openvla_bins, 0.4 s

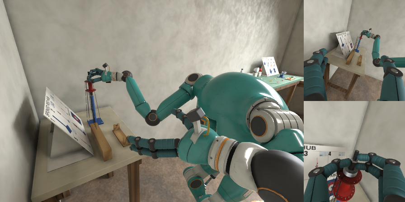R -388 -153 905, -100 -2 -1, 0 -66 75, 10, tips 0 -16 130, 12 13 129, -12 8 130. L 13 63 370, -68 -18 71, 70 -44 56, 126, tips 0 75 145, 12 -74 147, -12 -74 147. Base. Camera 525, 2 -93 -37

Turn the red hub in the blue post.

129 127 129 127 205 157 0 128 128 128 128 128 128 128 128 128 128 128 128 128 128 128 255 128 128 128 128 128 128 128 128 128 128 128 128
